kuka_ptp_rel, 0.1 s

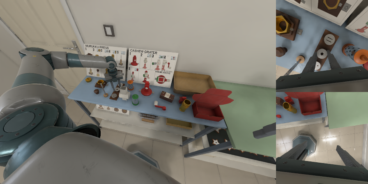R joints 88 72 -66 132 -76 106 -118, 416 -370 281, 0 0 -100, 0 -100 0, 128. L joints 82 71 -103 107 81 -72 86, 512 462 32, 0 0 -100, 74 -67 0, 43. Torso joints 737. Base. Head 29 50. Camera 122 37 638, 56 31 -77, 48 -88 0

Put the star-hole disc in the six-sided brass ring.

R: PTP_REL {A1 0.02, A2 -0.03, A3 0.00, A4 0.02, A5 0.02, A6 0.02, A7 0.06}
L: PTP_REL {A1 0.74, A2 1.49, A3 0.89, A4 -0.91, A5 1.11, A6 -1.26, A7 2.21}
L: GRIP(33.1)
